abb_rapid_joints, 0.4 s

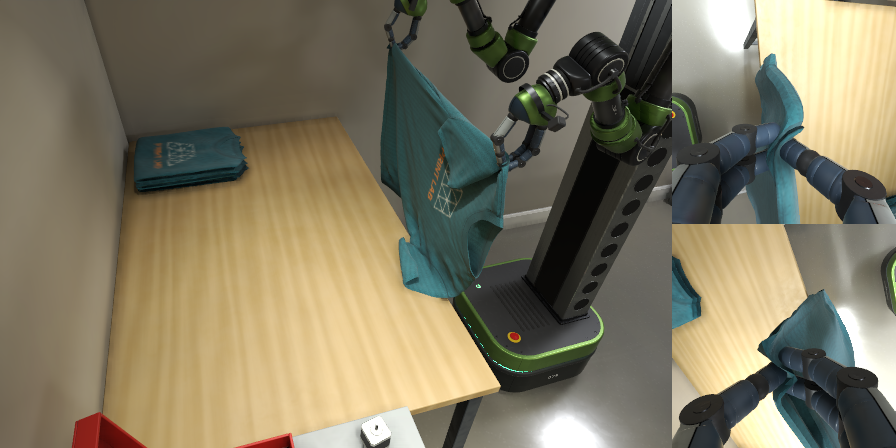R joints 6 13 133 -4 -89 -168, 560 -272 1243, 31 3 -95, -91 30 -28, 0, tips 0 -6 144, 12 4 147, -12 4 146. L joints 16 10 130 17 -83 162, 560 312 1211, 31 3 -95, 94 -14 31, 0, tips 0 4 144, 12 -11 146, -12 -10 146. Torso joints 789. Base. Camera 1116 993 1716, -22 -74 -64, -96 28 1
T_ROB_R: MoveAbsJ [6.2,13.0,132.9,-4.5,-88.9,-168.5], vmax, fine, tool0;
T_ROB_R: g_MoveTo 0.0;
T_ROB_R: Set_thumb [0.0,-6.1,144.4];
T_ROB_R: Set_index [11.5,4.4,146.7];
T_ROB_R: Set_middle [-11.5,4.5,145.5];
T_ROB_L: MoveAbsJ [15.6,9.8,129.7,17.5,-83.4,161.9], vmax, fine, tool0;
T_ROB_L: g_MoveTo 0.0;
T_ROB_L: Set_thumb [0.0,3.9,143.8];
T_ROB_L: Set_index [11.5,-10.5,146.1];
T_ROB_L: Set_middle [-11.5,-10.5,146.2];
Set_torso [788.7];
Set_base [0.0,0.0,0.0];

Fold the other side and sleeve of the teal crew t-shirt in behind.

T_ROB_R: MoveAbsJ [6.3,13.1,132.8,-4.4,-88.9,-168.5], vmax, fine, tool0;
T_ROB_R: Set_thumb [0.0,24.5,123.7];
T_ROB_R: Set_index [11.5,-22.6,130.2];
T_ROB_R: Set_middle [-11.5,-20.0,131.5];
T_ROB_L: MoveAbsJ [15.7,9.8,129.6,17.5,-83.3,161.9], vmax, fine, tool0;
T_ROB_L: Set_thumb [0.0,-25.7,123.1];
T_ROB_L: Set_index [11.5,14.8,132.9];
T_ROB_L: Set_middle [-11.5,15.7,132.5];
Set_base [-0.2,-0.1,0.0];
